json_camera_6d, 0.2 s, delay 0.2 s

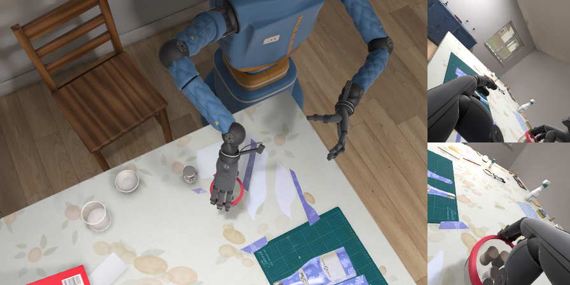R 48 156 1562, 1 45 89, -28 86 -42, 96, tips 17 -15 120, 29 106 123, 6 105 124, -17 98 121. L 350 -21 1590, -91 38 -16, -41 -82 39, 96, tips 17 25 116, 30 -117 116, 6 -119 117, -19 -119 114. Camera 1640, -2 -42 -91
{"right": {"position": [0.048, 0.156, 1.562], "rotation": [0.959, 0.250, -0.137, -0.285, 0.860, -0.425], "gripper": 0.096, "thumb": [0.017, -0.015, 0.120], "index": [0.029, 0.106, 0.123], "middle": [0.006, 0.105, 0.124], "ring": [-0.017, 0.098, 0.121]}, "left": {"position": [0.350, -0.021, 1.590], "rotation": [-0.019, -0.425, -0.905, -0.411, -0.822, 0.395], "gripper": 0.096, "thumb": [0.017, 0.025, 0.116], "index": [0.030, -0.117, 0.116], "middle": [0.006, -0.119, 0.117], "ring": [-0.019, -0.119, 0.114]}}

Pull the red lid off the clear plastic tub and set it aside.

{"right": {"position": [0.126, 0.106, 1.574], "rotation": [0.939, 0.302, -0.162, -0.342, 0.846, -0.409], "gripper": 0.090, "thumb": [0.015, 0.001, 0.124], "index": [0.029, 0.094, 0.127], "middle": [0.006, 0.097, 0.125], "ring": [-0.017, 0.093, 0.122]}, "left": {"position": [0.348, -0.020, 1.590], "rotation": [-0.019, -0.425, -0.905, -0.411, -0.822, 0.395], "gripper": 0.096, "thumb": [0.017, 0.026, 0.116], "index": [0.030, -0.118, 0.116], "middle": [0.006, -0.119, 0.117], "ring": [-0.019, -0.119, 0.114]}}
